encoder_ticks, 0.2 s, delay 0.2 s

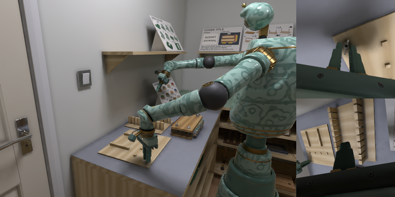R joints 88 9 -90 42 -92 68 3, 660 -28 230, 23 50 -84, 14 -87 -48, 0. L joints 48 66 -68 77 99 -76 -89, 424 500 35, 2 -1 -100, 87 -49 2, 16. Torso joints 407. Base. Camera 42 1115 507, 50 -83 -25, -85 -52 0
3046,2154,1029,2528,999,2819,2084,0,2592,2802,1279,2919,3177,1178,1037,16,407,0,0,2048

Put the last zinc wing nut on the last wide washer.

3045,2154,1029,2528,999,2819,2083,0,2589,2791,1280,2901,3175,1182,1022,0,407,0,0,2048
